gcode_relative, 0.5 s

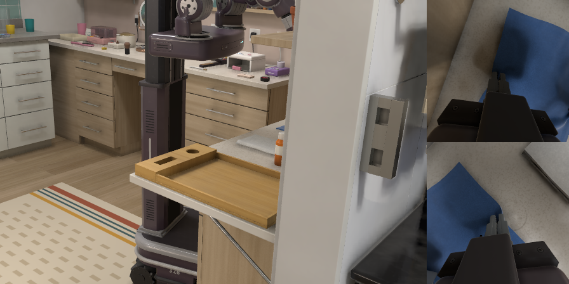R 544 -254 846, 30 -38 -88, -78 -63 1, 6. L 620 -60 845, 43 -7 -90, -14 -99 0, 5. Base. Camera 752 -1770 1311, -34 88 -32, 93 37 4

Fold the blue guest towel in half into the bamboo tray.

T1 G91 G1 X2.7 Y2.1 Z0.5 A0.0 B0.0 C0.0 S1.2
T2 G91 G1 X-0.8 Y-3.3 Z-0.2 A0.0 B0.0 C0.0 S0.4
